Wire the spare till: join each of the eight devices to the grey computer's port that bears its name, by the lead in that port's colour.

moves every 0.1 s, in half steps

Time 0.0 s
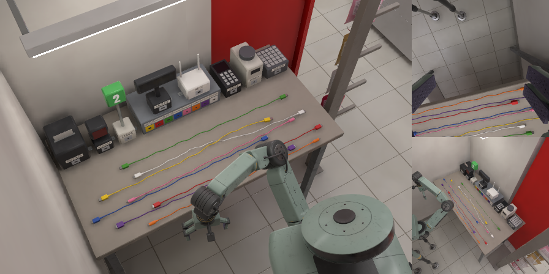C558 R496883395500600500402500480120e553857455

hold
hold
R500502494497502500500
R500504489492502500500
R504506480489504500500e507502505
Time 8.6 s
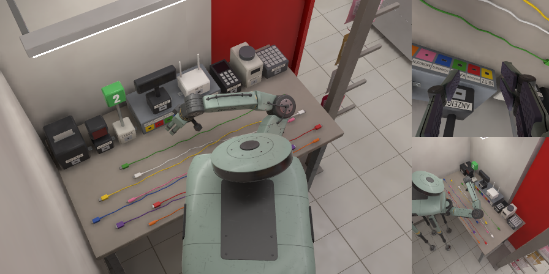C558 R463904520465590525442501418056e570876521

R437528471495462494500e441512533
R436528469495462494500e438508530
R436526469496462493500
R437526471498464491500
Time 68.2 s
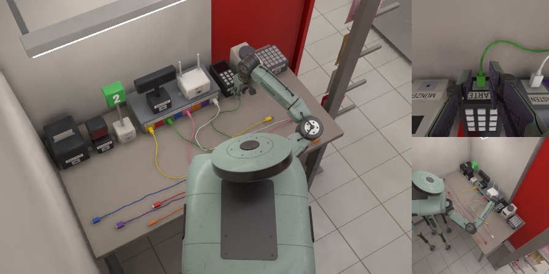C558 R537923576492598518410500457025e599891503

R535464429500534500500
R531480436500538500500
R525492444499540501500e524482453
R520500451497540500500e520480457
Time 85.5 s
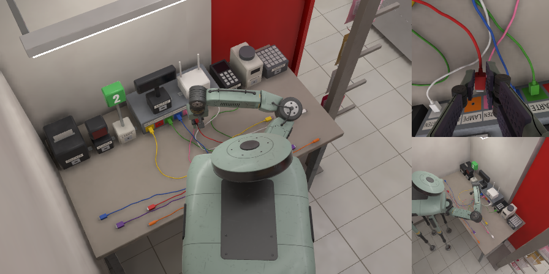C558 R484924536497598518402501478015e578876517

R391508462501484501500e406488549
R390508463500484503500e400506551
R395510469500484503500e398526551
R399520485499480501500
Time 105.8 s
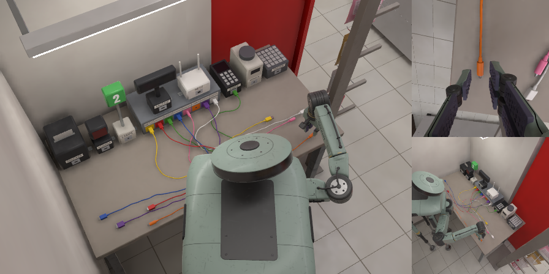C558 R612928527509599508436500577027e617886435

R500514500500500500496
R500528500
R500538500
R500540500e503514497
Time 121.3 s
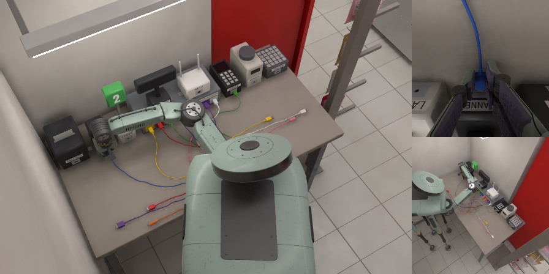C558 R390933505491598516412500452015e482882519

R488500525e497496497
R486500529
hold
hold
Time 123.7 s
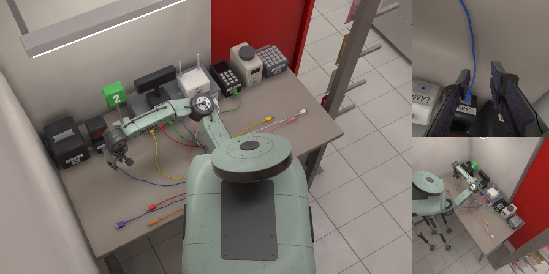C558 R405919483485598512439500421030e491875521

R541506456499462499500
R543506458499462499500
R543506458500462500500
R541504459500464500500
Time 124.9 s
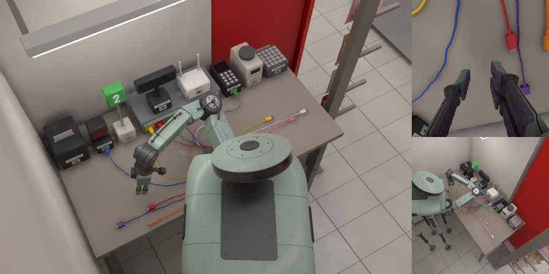C558 R431923457481598497515500401030e498883527

R537512463500468500500
R534514466500470497500
R532516467500472497500
R531518469500472500500
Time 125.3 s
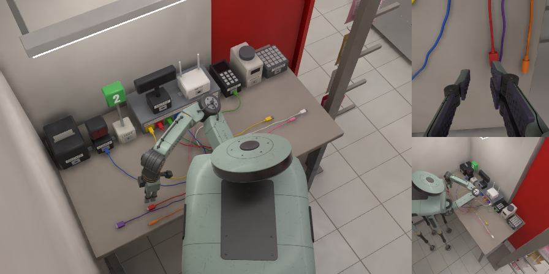C558 R439926450482598494536500407030e497886528

R527516473500476500500
R521512478499480499500
R512508486499488499500
hold
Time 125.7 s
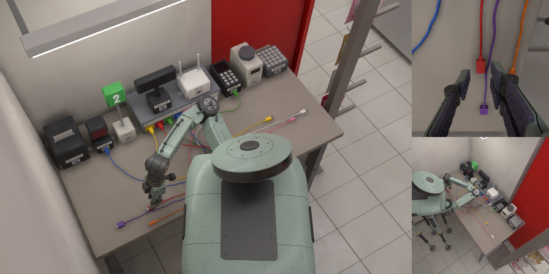C558 R442928446483598491547500412030e496889528

hold
R500500500
R500502500500500500493
R501510501503500494500
R504520502505500490500
R503530500508500488500
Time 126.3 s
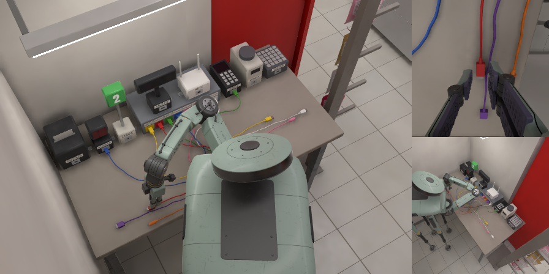C558 R443930446487599493547500412024e494889527

R503538500508502488500e482496492
R501538501e490500495
R501532501
R501518501
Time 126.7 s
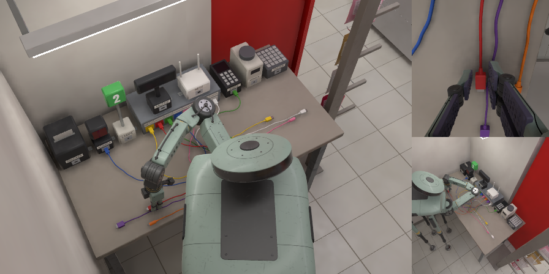C558 R443937446492600496546500411023e492889527

R500506500
hold
R500500500500500500476
hold
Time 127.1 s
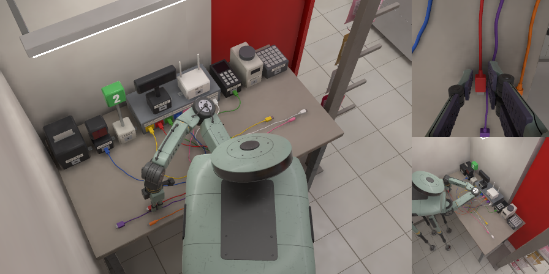C558 R443938446492600496546500411019e492890527

hold
hold
hold
hold
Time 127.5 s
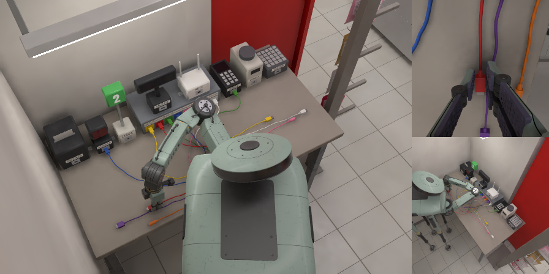C558 R443938446492600496546500411016e492890527

hold
hold
hold
hold
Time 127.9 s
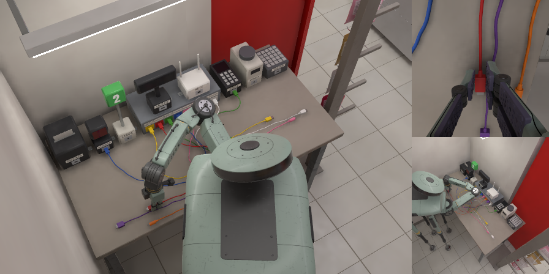C558 R443938446492600496546500411015e492890527

R500478500
R497454503
R485438514500510500500
R471438527500522500500
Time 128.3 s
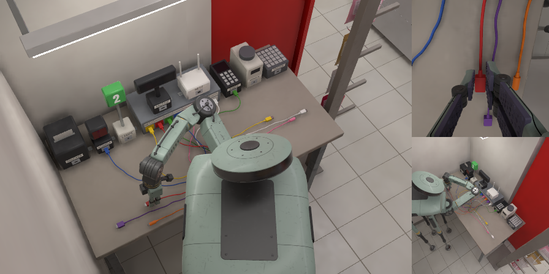C558 R441929448492600496542500409015e492887526

R457456539500532500500
R450476546500536500500
R449488550500538500500e509482498
R447490552500540500500e507480496
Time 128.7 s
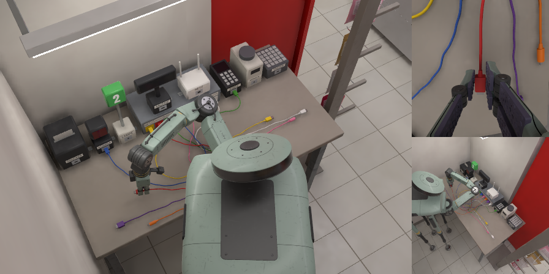C558 R431924458492600498517499401015e494882525

R447488552501540501500
R447488552501540501500
R446488550501540501500
R446490547501538501500
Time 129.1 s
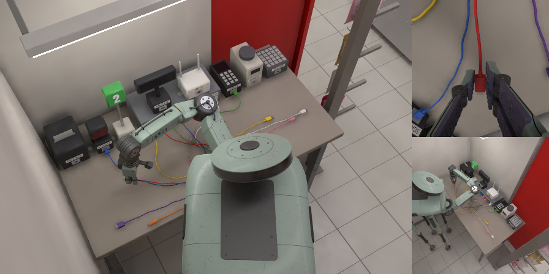C558 R420921468492600501488500401015e494879524

R443492545501538501500
R438494541500540500500
R432498536500540500500e468486478
R427500530501540501500
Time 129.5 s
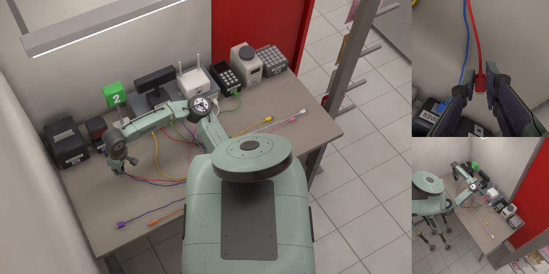C558 R406920477493600503461500408015e488877521

R420504522503540503500
R413510515501538501500
R404514505500538503500e431504449
R397520497500540503500e423506438
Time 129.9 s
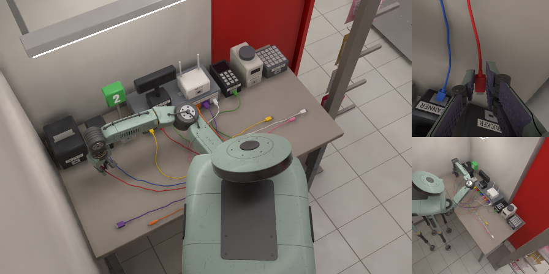C558 R388922479494600505437500423015e476877512

R394522494501538501500
R398526496501536501500
R412530508503534503500
R427534521501532504500
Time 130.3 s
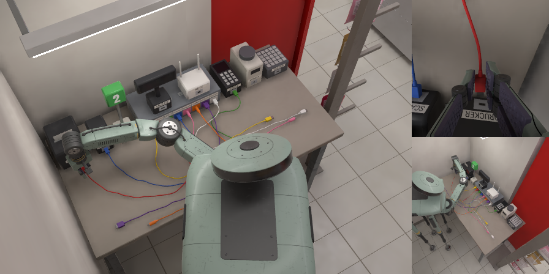C558 R369928480496600507419501441015e460882496

R448536532500528503500
R466532534501522501500
R482520522501512501500
hold
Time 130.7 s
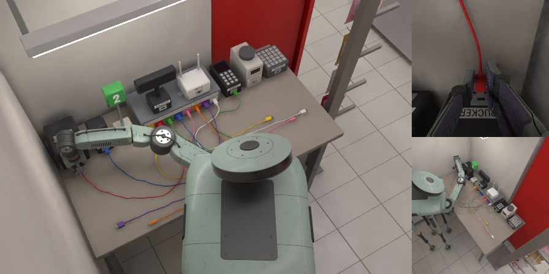C558 R362933486496600508412500453015e454886490

hold
hold
hold
R494500508
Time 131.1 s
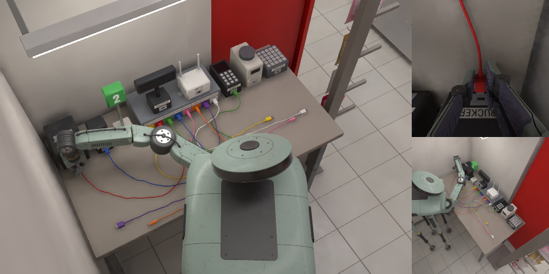C558 R362933486495600508412500452015e454886490

R488500517
R486500521
R486500521
R488500522
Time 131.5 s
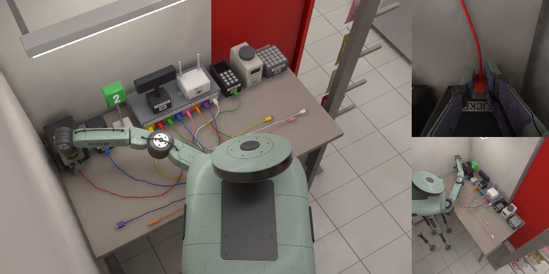C558 R360933488497600507412500452015e451888486

R485500528
R488502525
R489502521
R498502507
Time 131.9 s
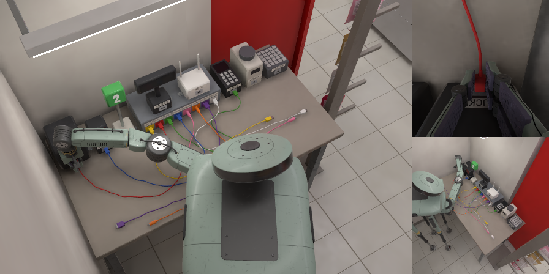C558 R359933490497600507412501452015e450888483

R503502497
R504502496
hold
R503500497
hold
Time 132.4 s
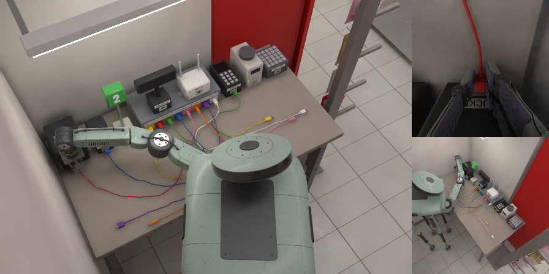C558 R360933490495600508412500452015e452888487

R503500497499500499510
hold
hold
hold
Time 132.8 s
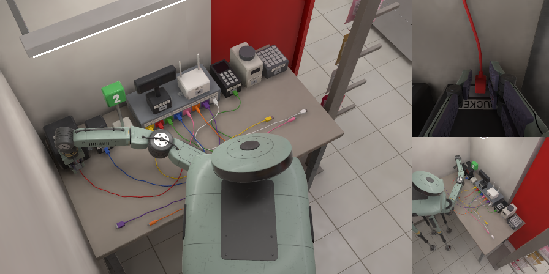C558 R360933489495600508412500452025e452888487

R500496497e502488496
R503478492e503482494
R511456482500498500500
R521444458500490500500
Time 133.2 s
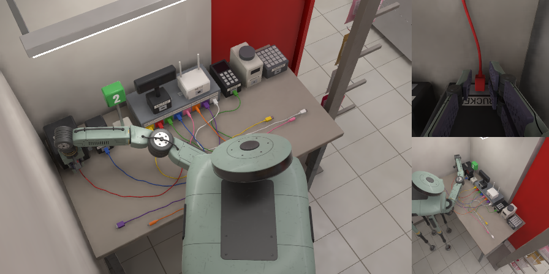C558 R361929487495600508413500452025e452885486

R533442439500478500509
R541454427500468500500
R545474431500464500500e531472534
R548490437501460501500
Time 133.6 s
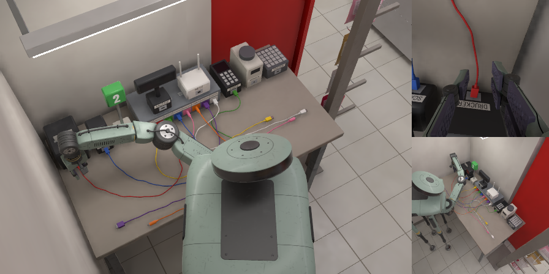C558 R369919474493600507424500435035e458878492

R549498444501460501500
R547502451501460501500
R544504451500460500500
R546506452500460500500
